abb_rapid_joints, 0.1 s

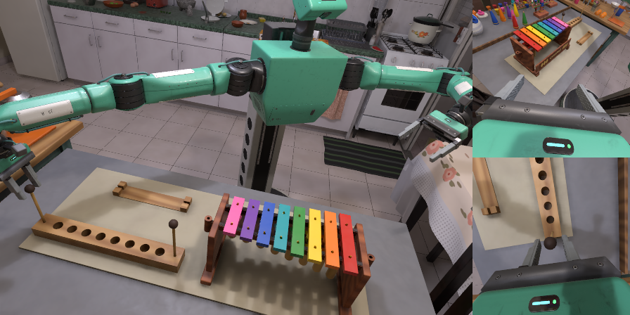R joints 75 82 -65 21 -87 99 -121, 335 -932 185, 13 23 -97, 87 -49 0, 44. L joints 100 64 -89 109 136 -58 -49, 544 185 358, 6 -81 -59, -100 -7 0, 110. Torso joints 615. Base. Camera 1070 -603 811, -75 29 -60, 29 95 10
T_ROB_R: MoveAbsJ [74.7,81.7,-65.1,21.0,-86.9,99.2,-120.5], vmax, fine, tool0;
T_ROB_R: g_MoveTo 43.8;
T_ROB_L: MoveAbsJ [99.8,64.4,-88.9,109.3,135.6,-57.9,-49.3], vmax, fine, tool0;
T_ROB_L: g_MoveTo 110.0;
Set_torso [615.0];
Set_base [0.0,0.0,0.0];

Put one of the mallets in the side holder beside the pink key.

T_ROB_R: MoveAbsJ [75.2,81.4,-65.2,20.2,-87.5,99.4,-121.0], vmax, fine, tool0;
T_ROB_R: g_MoveTo 17.8;
Set_base [0.0,0.1,0.0];
